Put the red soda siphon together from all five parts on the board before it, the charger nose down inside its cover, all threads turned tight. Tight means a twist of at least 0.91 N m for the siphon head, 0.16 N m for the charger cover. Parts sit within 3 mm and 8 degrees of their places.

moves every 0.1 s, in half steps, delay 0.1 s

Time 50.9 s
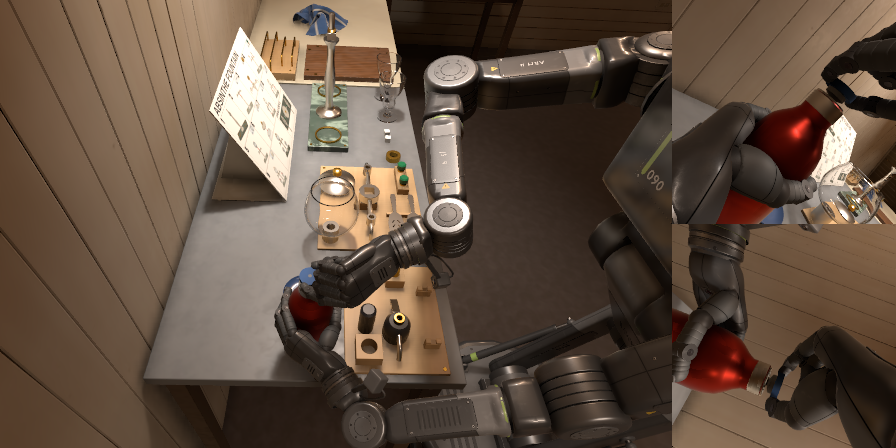C548 R497637350415540535462501408018t515523625i515565625m507545562r490542556l478542551e558600431 L497663356504502600598521496059t529488624i521408626m504420626r488418622l473408608e590644308

hold
R501500498 Lt492458489i499525498m500525493r500506499
R501506496
R501512496 Lt492457488i499526498m501526493
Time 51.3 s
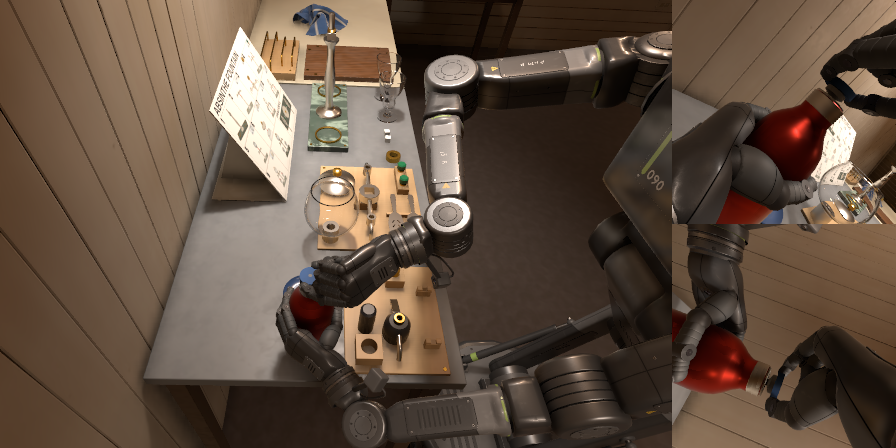C548 R497637350415540535462501407018t515523625i515565625m507545562r490542556l478542551e558600431 L497663357504502600598522496056t529488623i521412625m504422627r488419622l473409609e590644308

R501514496
R501510498
R499506497 Lt491456488i499526498m501527492r500506499
hold
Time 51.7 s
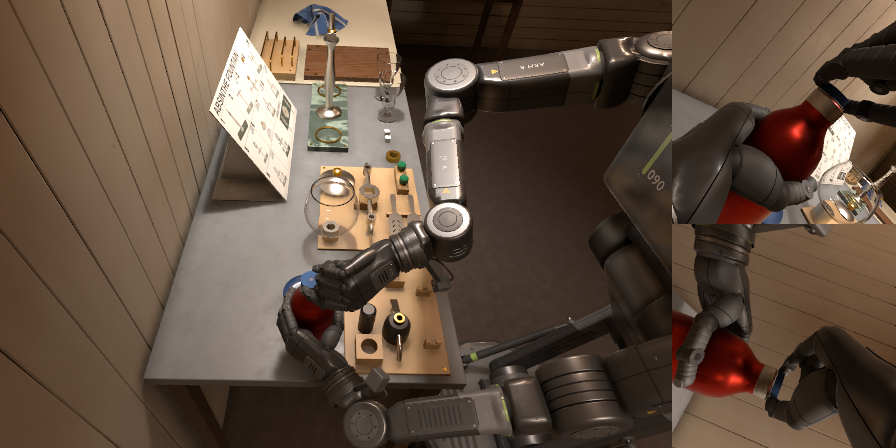C548 R497639350415540535462501407018t515523625i515565625m507545562r490542556l478542551e558602431 L497663357504502600597522496055t530488623i521413624m504423628r488419621l473409609e591644308

R499500497t500516496i502486496r500501500
hold
Rt500512497i502490497 Lt491455487m501527491
Rt501504499i501496499
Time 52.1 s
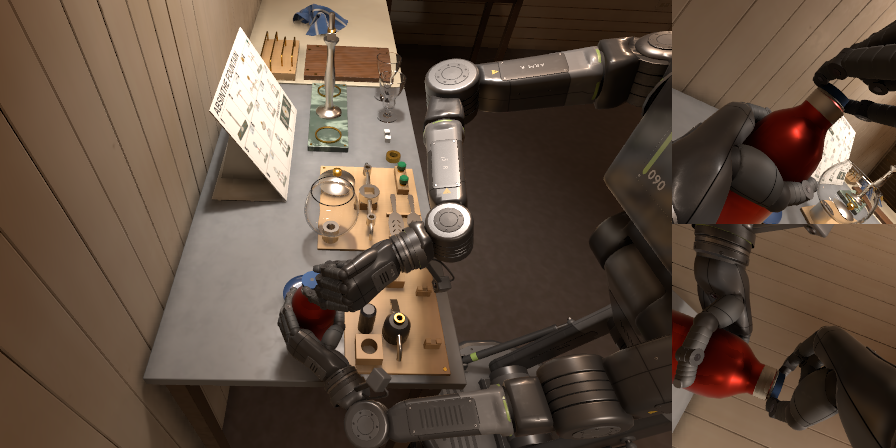C548 R498639350415540535462501407018t515523624i515565625m507545562r490543556l478542551e559602431 L498663357504502600597522496055t530488623i522414624m504424628r488420621l473410609e591644308

Rt501499500i500501500r500499500
Rt501499500
Rt500499500i499502500
Rt500498500i500502500
